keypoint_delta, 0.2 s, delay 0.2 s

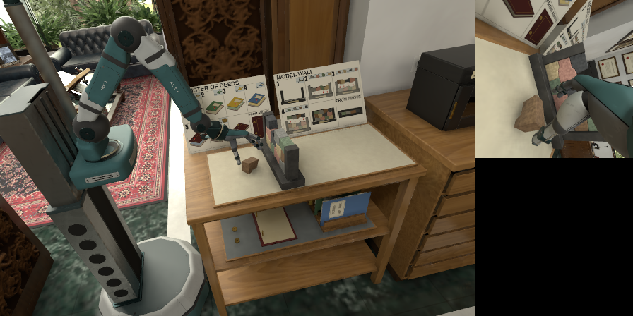R -24 649 904, 38 88 -29, 80 -15 58, 94, tips 15 -6 125, 24 103 125, 7 102 125. Base. Camera 733, -6 59 81, 99 11 0

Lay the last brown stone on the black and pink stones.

R513467454461533646488506524t500500500i500497501m500499500
